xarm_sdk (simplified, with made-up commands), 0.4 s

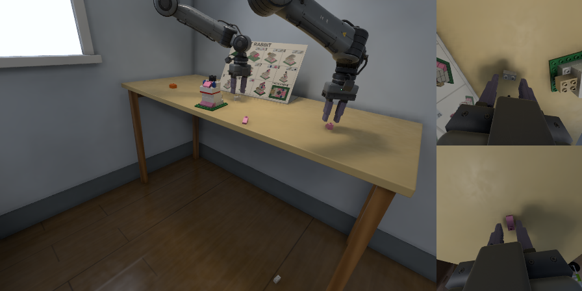R 336 -490 780, -1 0 -100, 58 -81 -1, 30. L 365 -42 788, 0 0 -100, -94 33 0, 46. Base. Camera -490 -669 1026, 67 58 -46, 67 -74 5
right.set_servo_cartesian([336.0, -490.3, 779.6, -179.6, 0.2, 35.4])
right.set_gripper_position(268)
left.set_servo_cartesian([364.7, -41.8, 788.4, 179.8, 0.1, -109.6])
left.set_gripper_position(412)
base.move(0.0, 0.0, 0.0)

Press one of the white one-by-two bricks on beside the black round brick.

right.set_servo_cartesian([336.3, -489.6, 779.7, -179.6, 0.2, 35.1])
left.set_servo_cartesian([364.7, -41.8, 779.4, 179.8, 0.0, -109.6])
base.move(0.1, 0.2, 0.0)
